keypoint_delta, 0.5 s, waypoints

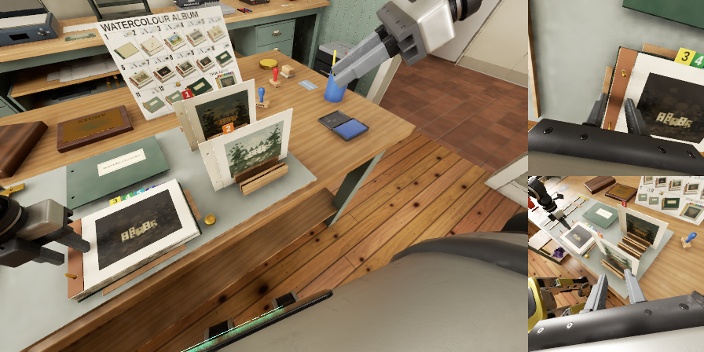R 130 141 328, -70 71 10, 14 -1 99, 30. L -376 378 109, 0 100 0, 84 0 54, 33. Base. Head -20 52. Camera 430, 0 79 62, 100 0 0

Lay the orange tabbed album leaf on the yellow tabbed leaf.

L507463502 B500500500
